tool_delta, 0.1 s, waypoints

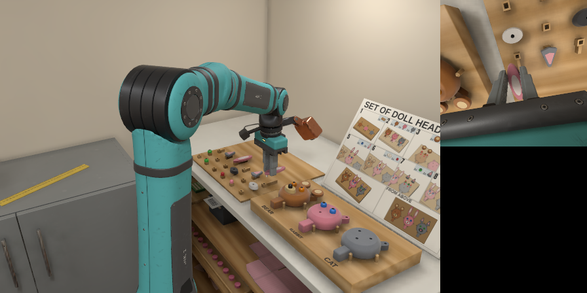R 136 596 1127, 0 100 0, -48 0 88, 22. Base. Camera 666, -1 41 91, 100 3 0

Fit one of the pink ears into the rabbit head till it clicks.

R495471482500500500493 B500500500
